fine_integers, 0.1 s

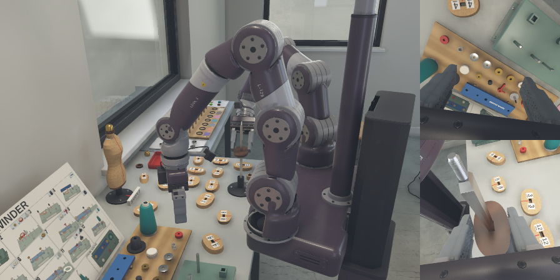R 331 -229 180, -22 74 -64, 96 28 -2, 51. L 294 232 217, 0 0 -100, -63 78 0, 94. Base. Camera -178 877 756, 46 -79 -41, -87 -49 -3
33119,-22904,17953,-14219,-18754,-6472,5070,29387,23196,21689,-10421,29635,-65,9400,0,0,0

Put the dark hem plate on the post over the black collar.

33254,-22901,13005,-14301,-18825,-6451,4085,29411,23209,21672,-10422,29641,-72,9400,-11,10,0
